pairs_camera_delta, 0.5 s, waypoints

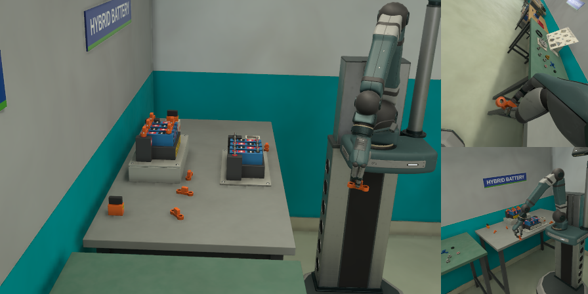R 416 104 1597, 2 86 50, -40 47 -79, 1, tips 16 36 124, 17 59 125, 7 45 63. Base. Camera 798, 3 -94 -35

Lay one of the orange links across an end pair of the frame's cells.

position x=-1 y=+0 z=+0 grip=-1 thumb thumb_x=+1 thumb_y=+7 thumb_z=-2 index index_x=+1 index_y=-9 index_z=-3 middle middle_x=+0 middle_y=+0 middle_z=+0 | base forward=+0 left=+0 turn_left=-11.5
